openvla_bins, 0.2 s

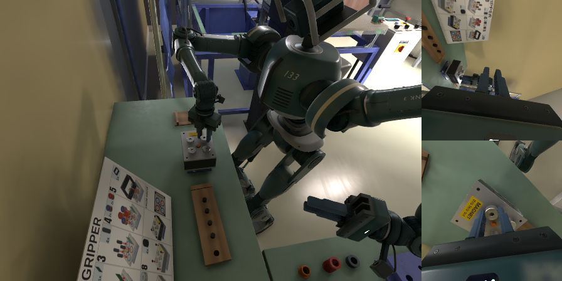R -25 -14 831, -3 68 73, 88 37 -31, 28. L 219 139 466, -95 -25 18, 5 -69 -72, 13. Base. Camera 728, 4 -68 -73

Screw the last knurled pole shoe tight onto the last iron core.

128 128 128 127 185 189 0 128 128 128 128 128 128 30 128 128 128
